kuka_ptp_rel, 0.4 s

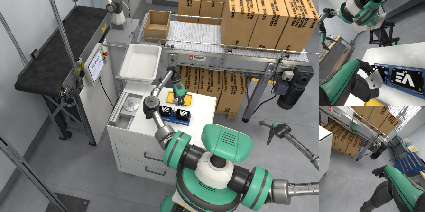R joints -8 123 32 131 88 -58 65, 453 -205 200, 0 0 -100, 100 0 0, 96, tips 15 -12 123, 21 106 124, 4 106 125, -13 107 122, -28 104 102. L joints 107 60 -99 60 128 -109 -116, 484 408 122, 0 0 -100, 53 85 0, 44, tips 15 -18 124, 24 -76 125, 6 -77 125, -10 -43 56, -22 -42 51. Torso joints 223. Base. Camera -559 -17 1433, 56 30 -77, 49 -87 1

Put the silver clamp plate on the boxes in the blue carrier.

R: PTP_REL {A1 0.33, A2 -0.11, A3 0.09, A4 0.04, A5 0.24, A6 -0.22, A7 -0.15}
L: PTP_REL {A1 10.03, A2 -1.88, A3 -15.26, A4 6.06, A5 -1.23, A6 -5.33, A7 -21.49}
L: GRIP(29.2)
SET_torso({t1 -1.3})
